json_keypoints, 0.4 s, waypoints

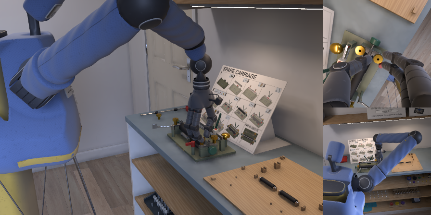R 637 -263 99, 1 0 -100, -83 -56 -1, 24, tips 0 -24 177, 15 23 178, -15 23 178. Base. Camera 323 -1454 597, 13 94 -30, 99 -15 -5
{"arm": {"points": [636.2, -263.1, 219.4, 655.3, -250.3, 99.5, 618.6, -275.4, 99.2], "thumb": [0.0, -24.1, 176.6], "index": [15.2, 22.8, 177.7], "middle": [-15.2, 23.0, 178.3]}, "base": [0.0, 0.0, 0.000]}

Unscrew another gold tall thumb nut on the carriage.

{"arm": {"points": [637.3, -264.8, 218.6, 659.6, -268.7, 98.7, 616.3, -260.7, 98.5], "thumb": [0.0, -24.2, 176.6], "index": [15.2, 22.9, 177.6], "middle": [-15.2, 22.9, 178.3]}}
